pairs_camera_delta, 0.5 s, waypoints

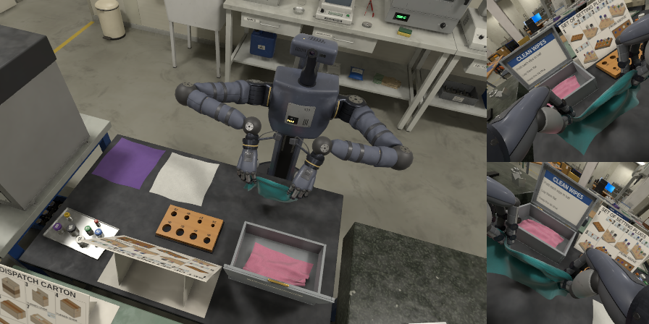R 40 74 1262, 9 69 72, -24 72 -66, 0, tips 14 37 125, 22 50 126, 5 49 125, -13 47 122, -28 48 109. L 189 118 1237, -24 59 77, 40 -67 63, 0, tips 12 -45 123, 22 -52 126, 4 -57 123, -12 -48 122, -28 -50 109. Base. Camera 2005, 6 -63 -77

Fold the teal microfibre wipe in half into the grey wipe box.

R: position x=+46 y=+26 z=-27 rotation rx=-0.1 ry=-0.8 rz=-1.1 thumb thumb_x=+8 thumb_y=+46 thumb_z=-28 index index_x=-4 index_y=-28 index_z=-15 middle middle_x=+0 middle_y=-13 middle_z=-8 ring ring_x=+0 ring_y=+0 ring_z=+0 little little_x=+0 little_y=+0 little_z=+0 | L: position x=+47 y=+25 z=-25 rotation rx=-0.1 ry=-0.8 rz=-1.0 thumb thumb_x=+10 thumb_y=-41 thumb_z=-27 index index_x=-5 index_y=+30 index_z=-16 middle middle_x=+0 middle_y=+9 middle_z=-4 ring ring_x=+0 ring_y=+0 ring_z=+0 little little_x=+0 little_y=-1 little_z=+0 | base forward=+0 left=+0 turn_left=+0.0
